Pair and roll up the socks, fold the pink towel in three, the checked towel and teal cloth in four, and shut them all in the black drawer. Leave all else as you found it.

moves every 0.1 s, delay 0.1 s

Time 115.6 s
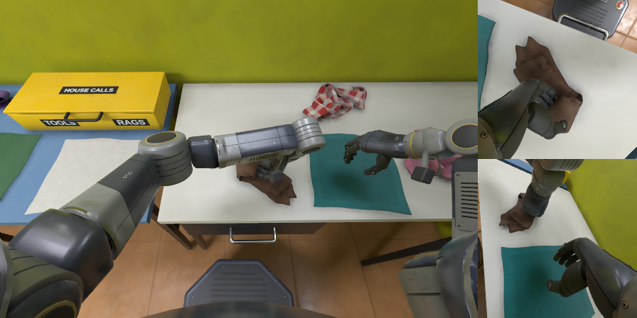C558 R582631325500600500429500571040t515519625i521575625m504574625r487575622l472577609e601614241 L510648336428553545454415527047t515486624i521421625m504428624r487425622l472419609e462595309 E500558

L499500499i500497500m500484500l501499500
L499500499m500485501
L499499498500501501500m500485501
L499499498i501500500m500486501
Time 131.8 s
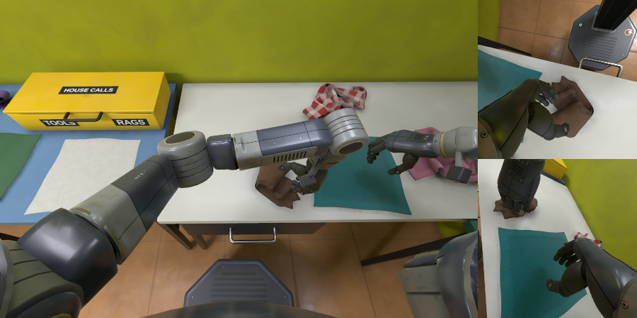C558 R598630325500600500429500571040t515519625i521575625m504574625r487575622l472577609e605610241 L534637319448575541441434547052t515487624i521420625m504419625r487419622l472417609e473592306 E500558

L497494501489498486500
L496496501489498485500
L495498503489499485500
L493499504489499486500
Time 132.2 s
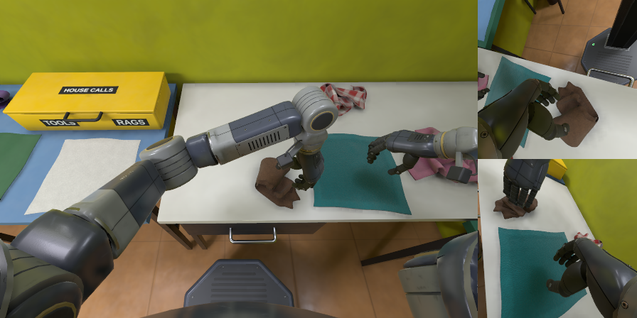C558 R598630325500600500429500571040t515519625i521575625m504574625r487575622l472577609e605610241 L533635320469592524427460555052t515487624i521420625m504419625r487419622l472417609e461598307 E500558

L491499505490498486500
L490499506490498485500
L488499508490499485500
L487499509490499485500
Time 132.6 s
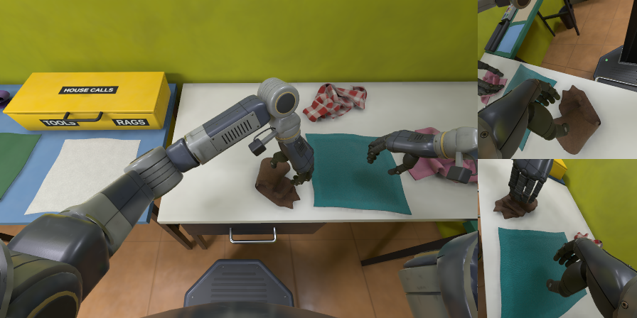C558 R598630325500600500429500571040t515519625i521575625m504574625r487575622l472577609e605610241 L530635323490599509420487558052t515487624i521420625m504419625r487419622l472417609e452605303 E500558

L486500509489499485500
L485501510489499485500
L485501511490498486500
L486501510491499488500
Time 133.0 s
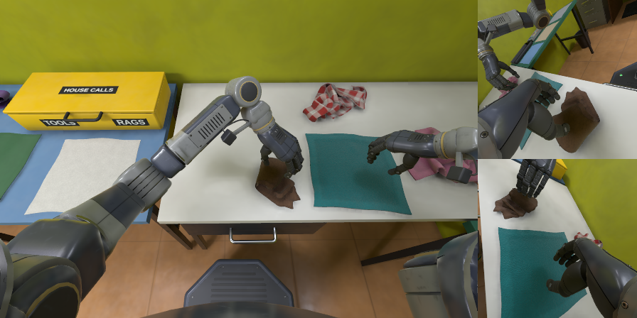C558 R598630325500600500429500571040t515519625i521575625m504574625r487575622l472577609e605610241 L525635327513599492418515556052t515487624i521420625m504419625r487419622l472417609e446610299 E500558

L487501509492499489500
L490501506494499492500
L493500504497500495500
L496500501499500498500
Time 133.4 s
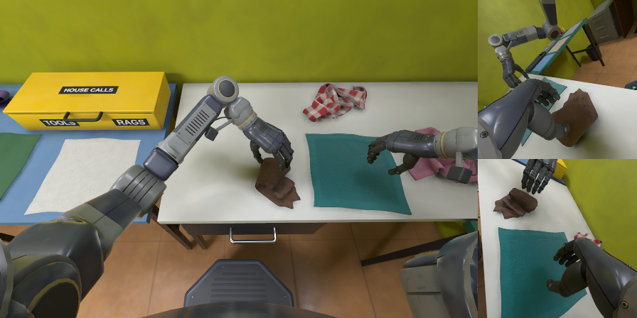C558 R598630325500600500429500571040t515519625i521575625m504574625r487575622l472577609e605610240 L522636330525595484421530553052t515487624i521420625m504419625r487419622l472417609e444612298 E500558

hold
L499500499500500500500
hold
Lt500496500i500504501m500504500r500504500l500504500
L498501499499498499500i500502501m500501500
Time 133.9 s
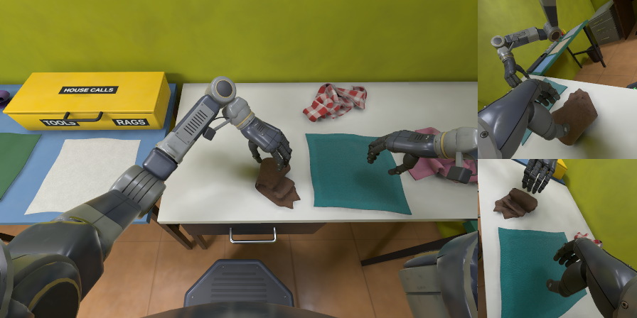C558 R598630325500600500429500571040t515519625i521575625m504574625r487575622l472577609e605610241 L521636330526595483421531553052t515487624i521420625m504420625r487419622l472418609e444612297 E500558

L496504499499496498500t501489499i500505500m500503499
L494508498499493498500t500497500i500502500m500501500
L494511498499491497500t500491499i500506499m500504500e490511486
L495512499498490497500t499503500i500499500m500501500
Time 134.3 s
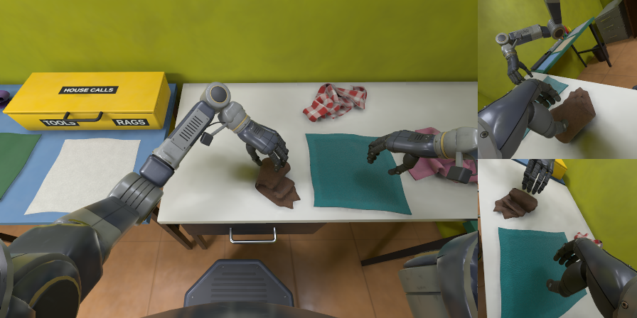C558 R598630325500600500429500571040t515519625i521575625m504574625r487575622l472577609e605610240 L520639330529594484418534546041t516480624i521424625m504423625r487423622l472421609e442615294 E500558

L496512499498490497500
L497513498499494498500m500499500
L498513499
L499513499
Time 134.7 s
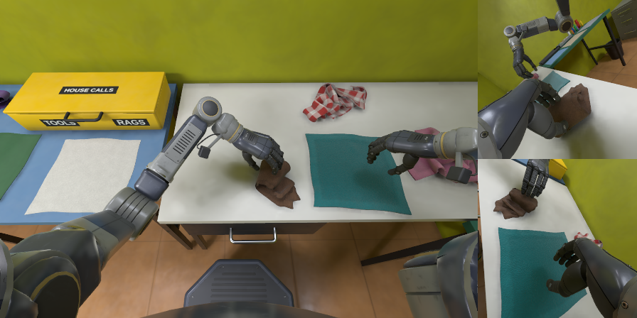C558 R598631325500600500429500571040t515519625i521575625m504574625r487575622l472577609e605610241 L519644330534593485415537536043t515482624i521423625m504424625r487423622l472421609e439620288 E500558

L500512499
L499511499
L499509499
L499507499
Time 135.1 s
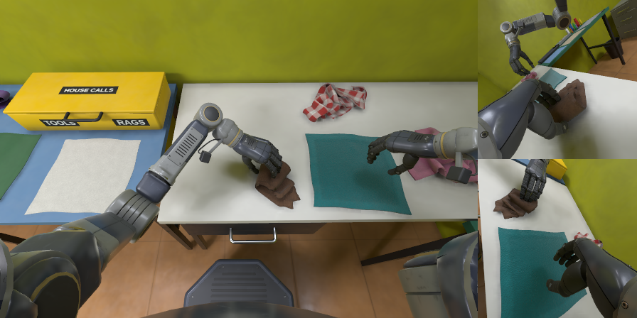C558 R598631325500600500429500571040t515519625i521575625m504574625r487575622l472577609e605610241 L519650330534593485415537536043t515482624i521423625m504424625r487423622l472421609e440620287 E500558

L499504499
L499502499
Li500501500
hold
Lt501501500
hold
Lt500496500i500505500m500505500r500505500l500505500
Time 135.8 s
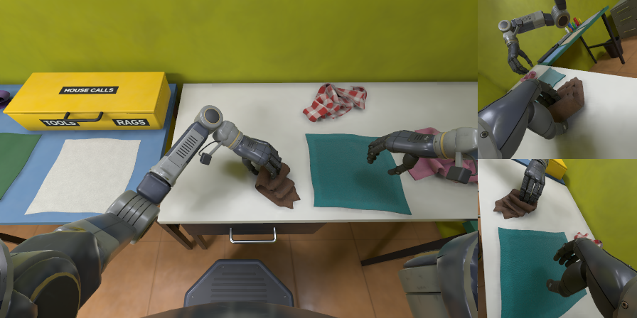C558 R598631325500600500429500571040t515519625i521575625m504574625r487575622l472577609e605610241 L519651330534593485415537536043t515482624i521424625m504423625r487423622l472421609e440621286 E500558

L500500499
L500501499i500505500m500505500r500505500l500505500
Lt500497500i500505500m500505500r500505500l500505500
L499501499t500497500i500505500m500505500r500505500l500505500
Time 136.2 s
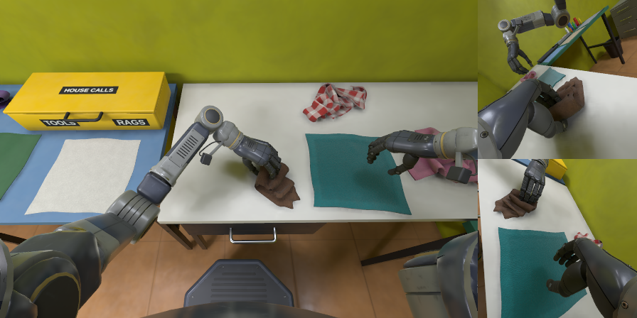C558 R598631325500600500429500571040t515519625i521575625m504574625r487575622l472577609e605610241 L519652330534593485415537536034t515478624i521429626m504429625r487429622l472428609e440621286 E500558

Lt500497500i500506500m500505500r500505500l500505500
L500501499t500497500i500506500m500505500r500505500l500505500
L500502499t500496500i500506500m500505500r500505500l500505500
Lt500496500i500507499m500505500r500505500l500505500
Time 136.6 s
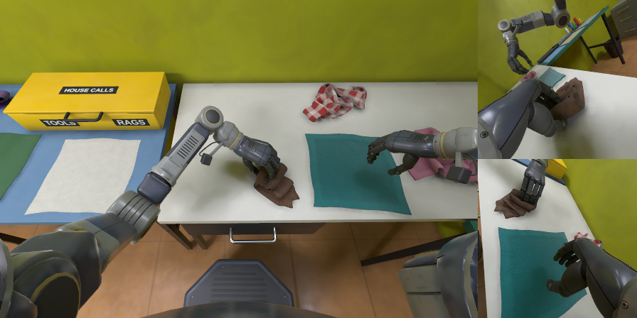C558 R598631325500600500429500571040t515519625i521575625m504574625r487575622l472577609e605610241 L519652330535593485415538536026t515475624i521434626m504434626r487435622l472434609e440621287 E500558

L499502499t500496500i500508499m500506500r500506500l500505500
L499503499t500495500i500508499m500506499r500506500l500505500
Lt500495500i500507499m500506499r500506499l500505500
L499504499t500494500i500502499m500502499r500507499l501505500
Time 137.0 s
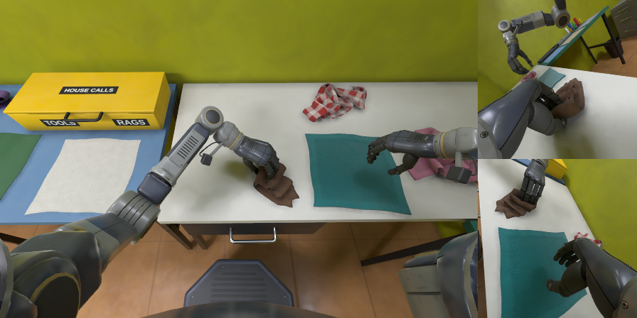C558 R598631325500600500429500571040t515519625i521575625m504574625r487575622l472577609e605610241 L520652330535593485415538536021t515474625i521438626m504437626r487439622l472440609e440621287 E500558

L500505499t500494499i500505499m501502499
Lt501486496i499510497m501505498
Lt502479494i499515496m501507498r501504499l500501500
Lt502478493i499515495m500508498
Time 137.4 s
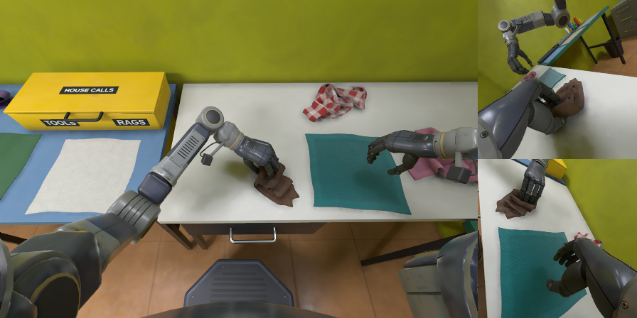C558 R598631325500600500429500571040t515519625i521575625m504574625r487575622l472577609e605610241 L520652330535592485415538536015t515469624i521439626m504438625r487443622l473444609e440621287 E500558

hold
Lt502480493i499515495r501505498l500501500
Lm500508497
hold
Li499516494l500501500
hold
Lr500503499
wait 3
Lt502480493
hold
L499503499501500502500
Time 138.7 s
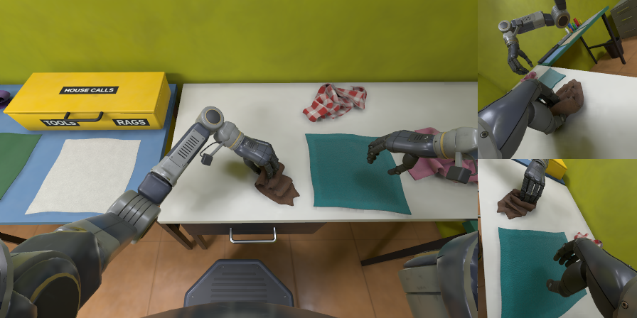C558 R598631325500600500429500571040t515519625i521575625m504574625r487575622l472577609e605610241 L520652330535592485415538536012t515467624i520440626m503439625r487444622l472446609e440621287 E500558

L499501499502500505500
L501497498503501508500
L502492498505502512500
L503489498506502514500m501507498r501504499
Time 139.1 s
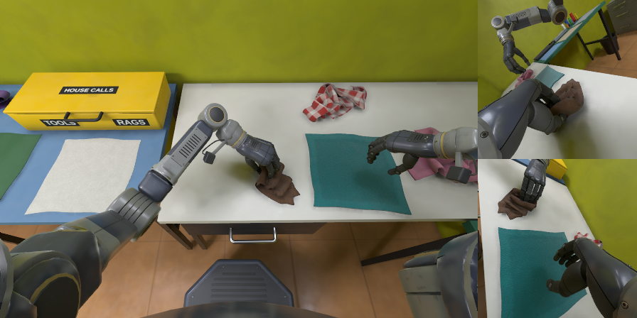C558 R598631325500600500429500571040t515519625i521575625m504574625r487575622l472577609e605610241 L520650330525596489412527539011t516467624i520441626m503441625r487444622l472446609e440619289 E500558

L504488498506502514500
L505489497506503513500i500515495l500501500
L505490496507504513500t501479493m500506498
L506491496508505512500i500515495
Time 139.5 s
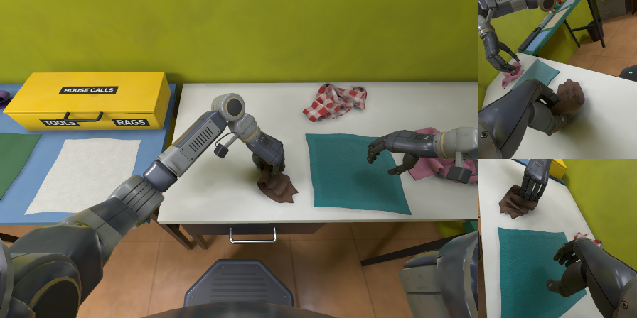C558 R598631325500600500429500571040t515519625i521575625m504574625r487575622l472577609e605610241 L521646329507600497411507544010t516467624i521442626m504442625r488446622l472447609e442616293 E500558

L507492495508505512500m500506498l500501500
L508493494507505512500t501478492i499516494m501507497
L508493493507506512500l500501500
L509493492507506512500t501477492i499515495r500502499
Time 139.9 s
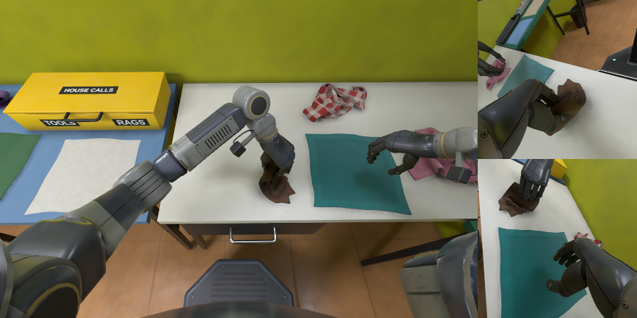C558 R598631325500600500429500571040t515519625i521575625m504574625r487575622l472577609e605610241 L525643327486598510416483552010t517468624i521443626m504443625r488446622l472448609e449608301 E500558

L509494492507505512500
L509496492508505511500r500502499e517484511
L509498491508506511500i498516494l500501500
L509499491508506512500t500476491
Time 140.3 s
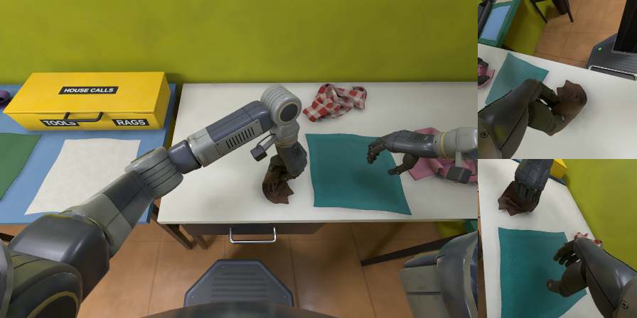C558 R598631325500600500429500571040t515519625i521575625m504574625r487575622l472577609e605610241 L528641325472594522424465555010t517468625i522443626m504444625r488447621l472448609e454604304 E500558

L509500490508505511500m500506498
L509502489509505510500
L508503488509505510500m500506498
L508504488510505511500
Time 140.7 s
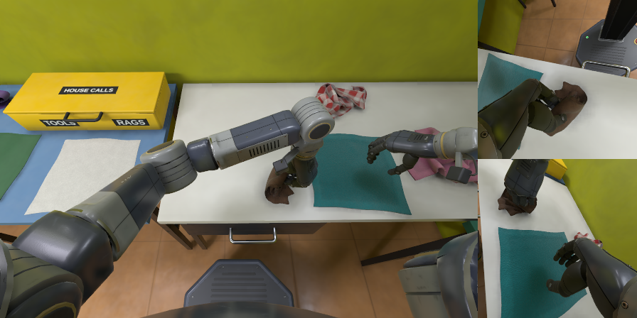C558 R598631325500600500429500571040t515519625i521575625m504574625r487575622l472577609e605610241 L532641321458583538438444554009t517468625i520444626m504445625r488447621l472449609e465598306 E500558

L508505488510505511500t500475491
L508506488509505510500l500501500
L507507490508504509500
L505508492507503507500
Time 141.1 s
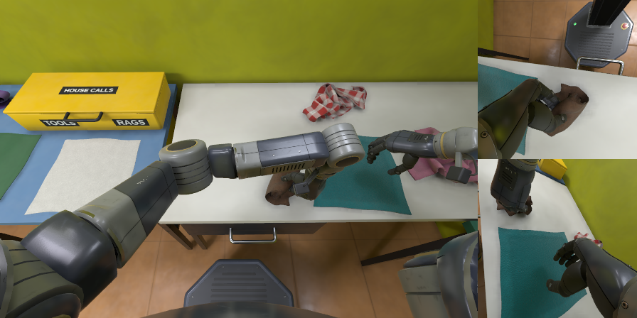C558 R598631325500600500429500571040t515519625i521575625m504574625r487575622l472577609e605610241 L535644317449569551451428549009t517468625i520444626m504445625r488447621l472450609e475595304 E500558

L504510493506502505500
L503510494504501504500
L501507496503501503500
L500504498
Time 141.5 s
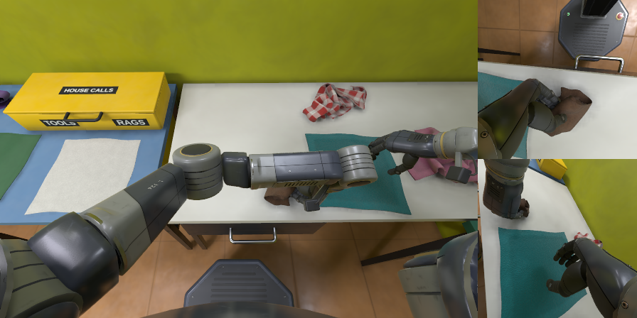C558 R598631325500600500429500571040t515519625i521575625m504574625r487575622l472577609e605610241 L537647315446562557457422545009t517468625i520444626m504445625r488447621l472450609e479595302 E500558

hold
L499500499
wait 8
L499498499t500476492i500515495r500501500l500499500
L499497500t499487496i501504498m500497500r499492501l498491502
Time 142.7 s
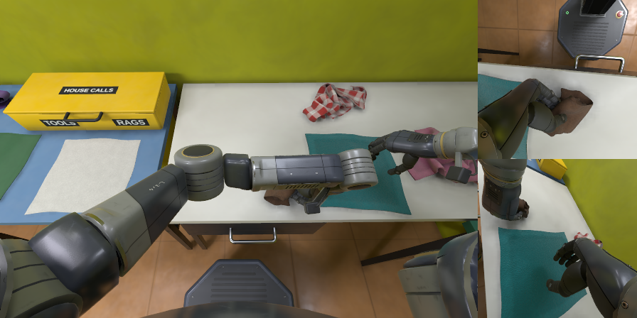C558 R598631325500600500429500571040t515519625i521575625m504574625r487575622l472577609e605610241 L537648315446562557458421545009t517469625i521444626m504445625r488447621l472450609e480595301 E500558

L498497500t498507499i501486500m500482501r499480501l498477502
L498497500t498519499i500473499m500477500r500478500l500470500
L498497500t498522499i499476498m500482499r501479499
L499497500t499515500m500488500
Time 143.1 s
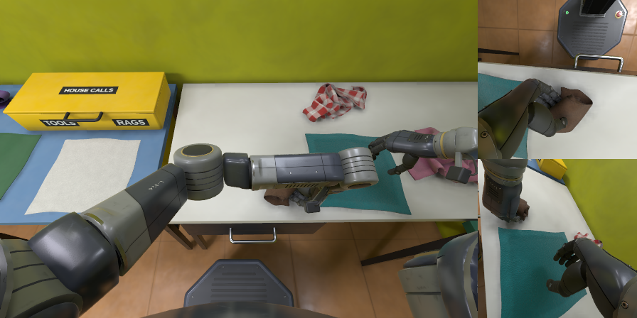C558 R598631325500600500429500571040t515519625i521575625m504574625r487575622l472577609e605610241 L536647315446562557458421545047t515484624i521421626m504423625r487424622l471421610e479595301 E500558

L499497500t500505500i500497500l502495499
L498497500r500498500
L498497500
L498497500i500501500
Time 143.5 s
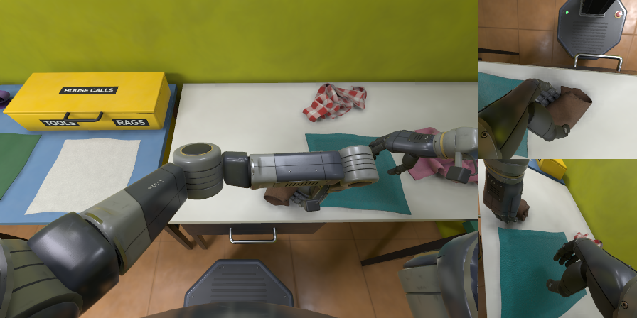C558 R598631325500600500429500571040t515519625i521575625m504574625r487575622l472577609e605610241 L536646316446562557458421545057t515489624i521417626m504417626r488417621l473416609e479595302 E500558

L498496499
hold
L499497500
L499497500
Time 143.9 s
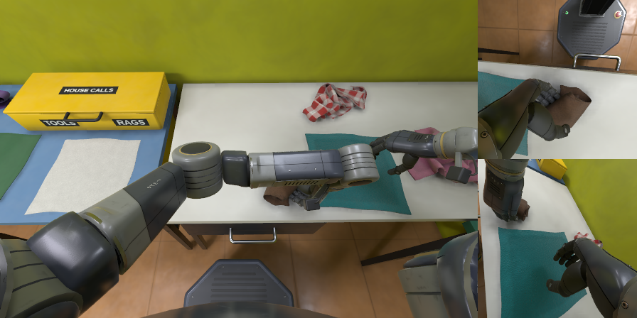C558 R598631325500600500429500571040t515519625i521575625m504574625r487575622l472577609e605610241 L536645316446562557458421545056t515489624i521418625m504417626r488417621l473416609e479594302 E500558

hold
L499499499
hold
hold
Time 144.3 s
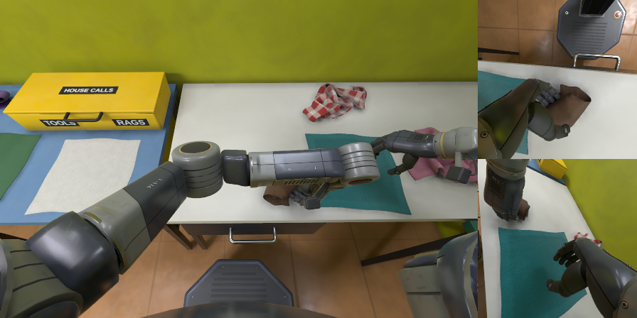C558 R598631325500600500429500571040t515519625i521575625m504574625r487575622l472577609e605610241 L536644316446562557458421545056t515489624i521418625m504417626r488417621l473416609e479594302 E500558

L502498496
L506497492
L511496486
L514494483
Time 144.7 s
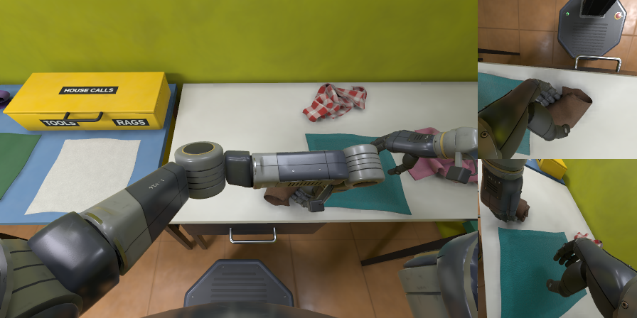C558 R598631325500600500429500571040t515519625i521575625m504574625r487575622l472577609e605610241 L539643313446562557458421545056t515489624i521418625m504417626r488417621l473416609e482594301 E500558

L510492487497499497500
L504490494494497494500
L500487499492496491500
L498485501490495489500
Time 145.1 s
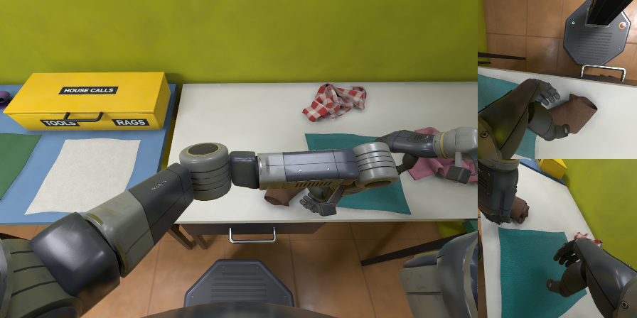C558 R598631325500600500429500571040t515519625i521575625m504574625r487575622l472577609e605610241 L542639309450570550450429549056t515489624i521418625m504417626r488417621l473416609e481593301 E500558

L497485502489495488500
L498485501489495488500e482503508
L498488501491493489500
L497491501493491490500
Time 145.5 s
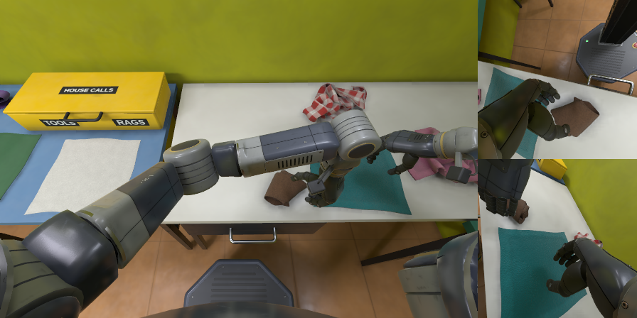C558 R598631325500600500429500571040t515519625i521575625m504574625r487575622l472577609e605610241 L542634310459584536436445554056t515489624i521418625m504417626r488417621l473416609e476595304 E500558

L495494501495490491500
L493494503497489492500
L489495504498489492500
L487495505498488492500
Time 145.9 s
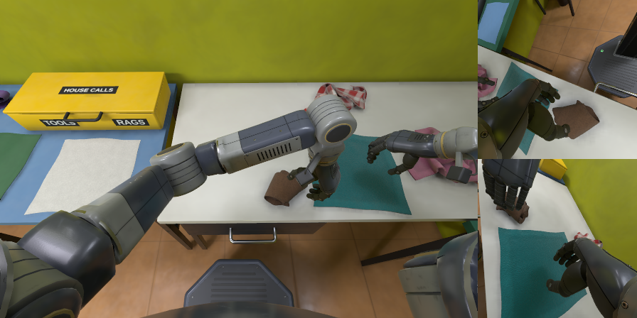C558 R598630325500600500429500571040t515519625i521575625m504574625r487575622l472577609e605610241 L539632311467592523420460545056t515489624i521418625m504417626r488417621l473416609e466600304 E500558

L485495506498488492500
L482496507498489492500
L479496507498489493500
L477496509498488493500
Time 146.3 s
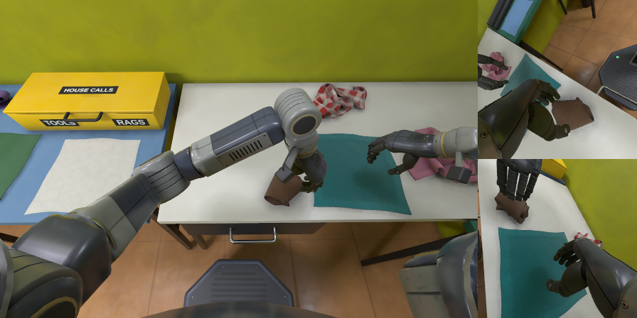C558 R598630325500600500429500571040t515519625i521575625m504574625r487575622l472577609e605610241 L534630313474595515410470533056t515489624i521418625m504417626r488417621l473416609e458605303 E500558

L475497510498488492500
L473497510497489492500
L471497511497489493500
L469498512498488493500
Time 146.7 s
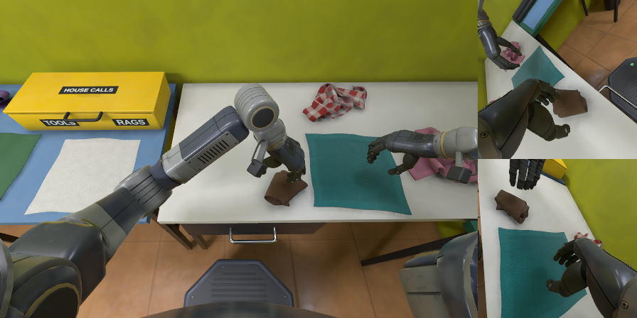C558 R598630325500600500429500571040t515519625i521575625m504574625r487575622l472577609e605610241 L523629318484598508403483517056t515489624i521418625m504417626r488417621l473416609e447612298 E500558

L468498513498488492500
L467498513498489492500
L468499512498490494500
L472500511498491495500
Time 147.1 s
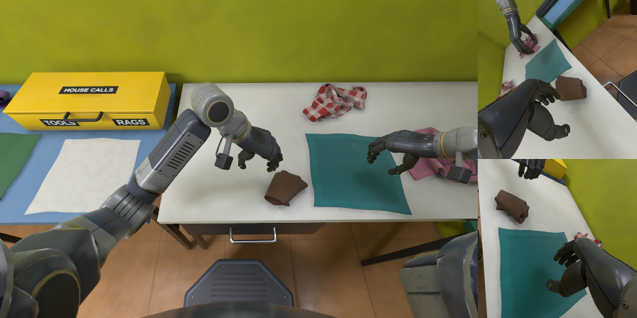C558 R598630325500600500429500571040t515519625i521575625m504574625r487575622l472577609e605610241 L510628324495600503400495500056t515489624i521418625m504417626r488417621l473416609e437619289 E500558

L479500508498494496500e489504490
L486499505499496497500
L493499502
hold
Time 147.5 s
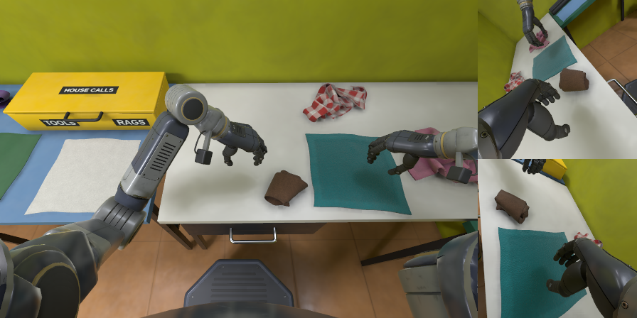C558 R598631325500600500429500571040t515519625i521575625m504574625r487575622l472577609e606610241 L502628327500600500400500491056t515489624i521418625m504417626r488417621l473416609e432621283 E500558

hold
hold
L504500497500503500500t500508500i500492500m500492500r500492500l500495500
L509501496500506500500t500516500i500483500m500484499r500485500l500488497
